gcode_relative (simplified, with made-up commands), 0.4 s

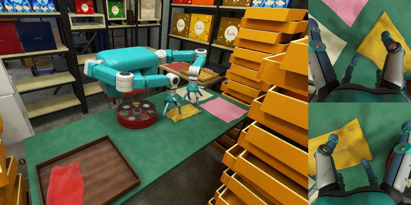R 444 76 42, 8 0 -100, -92 -38 -7, 68, tips 0 -68 123, 97 0 107, 0 14 124, -85 0 118. L 430 285 49, 7 0 -100, 99 -14 7, 67, tips 0 68 123, 97 0 108, 0 -12 123, -80 0 120. Base. Camera 1097 -560 648, -68 52 -52, 59 81 4

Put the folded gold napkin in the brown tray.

T1 G91 G1 X6.1 Y-0.7 Z4.2 A-0.4 B1.7 C10.6 S62.1
T1 M100 (thumb) 0.0 22.7 0.4
T1 M100 (middle) 0.0 10.0 -1.0
T2 G91 G1 X-17.9 Y17.6 Z5.1 A0.2 B1.6 C-13.0 S58.7
T2 M100 (thumb) 0.0 -22.9 0.4
T2 M100 (middle) 0.0 -9.0 -1.0
